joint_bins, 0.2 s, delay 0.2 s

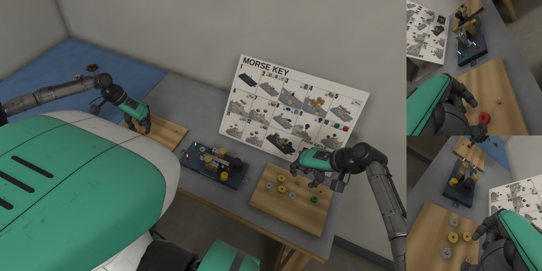R joints 87 69 -86 91 119 -65 -61, 496 -286 109, 0 0 -100, 28 96 0, 24, tips 15 20 124, 15 74 125, 6 43 74, -9 40 66, -21 39 59. L joints 83 71 -91 92 120 -60 -67, 475 287 52, 0 0 -100, -23 97 0, 17, tips 16 -25 125, 15 -69 125, 7 -44 74, -10 -40 66, -21 -39 59. Torso joints 281. Base. Camera -45 -220 849, 58 28 -77, 44 -90 1

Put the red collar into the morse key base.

120 124 126 112 132 124 105 64 128 128 128 128 128 128 128 128 128 128 128 128 128 128 128 125 129 127 129 126 135 130 44 128 128 128 128 128 128 128 128 128 128 128 128 128 128 128 129 128 128 128
